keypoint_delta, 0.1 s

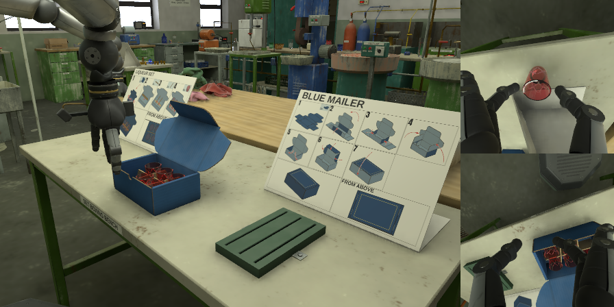R -265 288 766, 1 100 1, -46 0 89, 51, tips 0 -35 145, 23 98 133, 0 34 146, -23 103 129. L -492 379 1586, 6 99 -16, 86 4 51, 59, tips 0 39 144, 23 -101 131, 0 -38 146, -23 -99 132. Base. Camera 1220, 0 33 94, 100 1 0

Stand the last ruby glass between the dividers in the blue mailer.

R500500500502500496498500504t500500500i500505495m500500500r500500500 L501500501504500502496500498t500500500i500498498m500500500r500497497 B500500500
